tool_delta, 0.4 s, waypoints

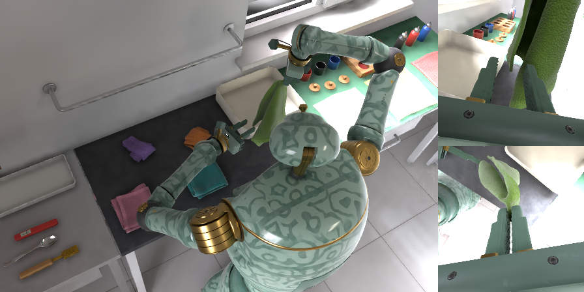R 287 1009 946, -6 99 15, 19 -14 97, 5. L 186 1246 929, 76 8 65, 65 -1 -76, 33. Base. Camera 1451, 5 83 56, 100 -6 0

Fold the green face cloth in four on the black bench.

R500499499500500500502 L501500525499500500497 B500500500
